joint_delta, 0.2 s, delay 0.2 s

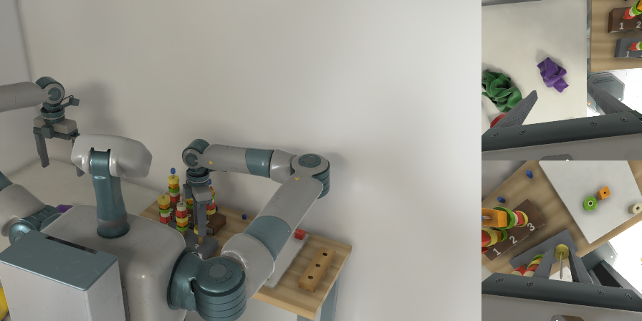R joints 98 12 -93 106 -83 87 -39, 508 43 90, 0 0 -100, -73 -68 0, 36. L joints -8 117 16 112 117 -86 27, 446 495 229, 0 0 -100, 0 -100 0, 128. Torso joints 611. Base. Camera -693 -616 1090, 80 35 -49, 40 -91 1

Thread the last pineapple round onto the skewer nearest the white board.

R487501491503484491502498 B500500500
